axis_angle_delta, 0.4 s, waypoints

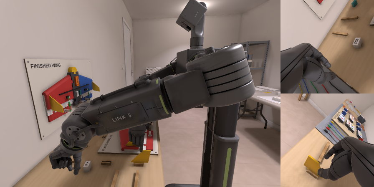R 330 279 91, -1 0 -100, 0 100 0, 15, tips 12 20 105, 13 59 105, 6 36 63, -8 33 55, -18 33 50. L 522 442 120, 0 0 -100, -91 42 0, 6, tips 13 -26 105, 13 -52 105, 6 -37 62, -8 -34 55, -18 -32 50. Base. Camera 286 770 426, 8 -97 -23, -100 -8 -3

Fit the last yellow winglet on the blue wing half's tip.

right position: 0.0 0.0 -1.6; rotation: 0.01 -0.55 -0.84 1.6; gripper: 0.8; thumb: 0.0 0.6 0.0; index: -0.1 -0.5 0.0; middle: 0.0 0.0 0.0; little: 0.0 0.0 -0.1
left position: 0.0 0.0 0.0; rotation: 0.98 0.21 -0.05 0.1; gripper: 0.6; thumb: -0.1 0.0 0.0; index: 0.0 -0.1 0.0; middle: 0.0 0.0 0.0; ring: 0.0 0.0 0.0; little: 0.1 0.0 -0.1
base: 0.0 0.0 0.0
